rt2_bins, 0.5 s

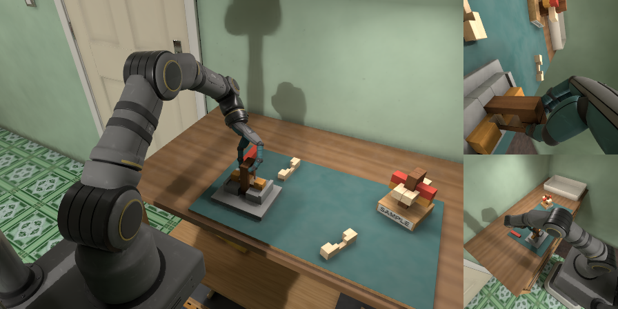R 456 -42 939, -53 -5 -84, -2 -100 7, 18, tips 10 24 104, 17 54 106, 3 55 106. Base. Camera -135 -377 1462, 68 44 -58, 52 -85 -4

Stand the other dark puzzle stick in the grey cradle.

0 128 128 128 128 128 128 180 125 109 134 128 141 132 128 139 132 128 128 128
